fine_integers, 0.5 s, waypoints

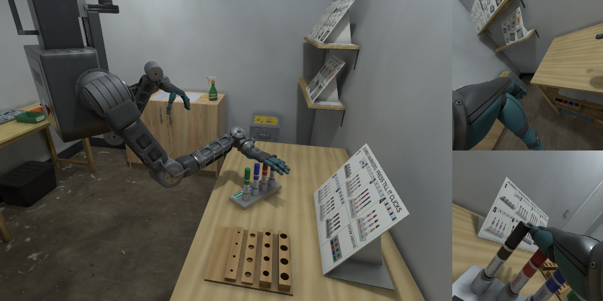R 551 -462 98, 0 -47 -88, 3 -88 47, 30, tips 56 104 74, 26 144 97, 4 153 102, -18 145 98. L 455 70 271, 0 0 -100, -100 0 0, 96, tips 15 12 123, 21 -106 124, 4 -106 125, -13 -107 122. Camera -189 -1026 669, 59 67 -44, 76 -65 2
55095,-46167,9789,26521,392,-82,2974,5562,10362,7440,2645,14377,9681,413,15296,10158,-1784,14463,9765,45497,6952,27093,22209,-22216,10,9600,1506,1201,12308,2110,-10567,12423,397,-10620,12530,-1255,-10689,12155

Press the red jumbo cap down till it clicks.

54302,-45684,7582,26558,466,-373,2936,5564,10357,7445,2649,14384,9673,415,15297,10155,-1717,14451,9756,45430,7004,27043,22224,-22200,-1,9600,1506,1201,12308,2110,-10567,12423,397,-10620,12530,-1255,-10689,12155
